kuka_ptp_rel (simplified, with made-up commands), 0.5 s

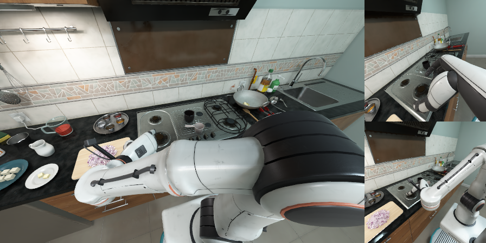R joints -65 -9 135 -98 97 155, 454 218 219, 79 12 -60, 26 -95 15, 66, tips 22 4 177, 22 120 178, 9 62 106, -14 57 94, -30 55 85. Torso joints 524. Base. Head -16 42. Camera 20 134 679, 71 -21 -67, -28 -96 0

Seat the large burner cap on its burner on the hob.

PTP_REL {A1 20.55, A2 4.45, A3 -4.10, A4 -1.65, A5 -22.49, A6 -11.33}
GRIP(38.9)
SET_thumb({thumb_x -0.1, thumb_y 16.8, thumb_z -8.6})
SET_index({index_x 0.0, index_y -9.1, index_z -10.8})
